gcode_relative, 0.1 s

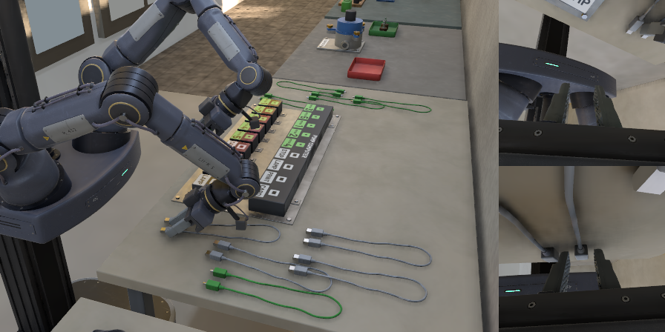R 391 -84 19, -75 -16 -64, 21 -98 0, 30. L 376 66 174, -66 -32 -68, 44 -90 0, 30. Base. Camera 871 -948 754, -27 82 -50, 95 32 0

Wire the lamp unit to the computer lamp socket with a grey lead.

T1 G91 G1 X-0.1 Y-0.1 Z-0.3 A-0.1 B0.2 C0.0 S0.3
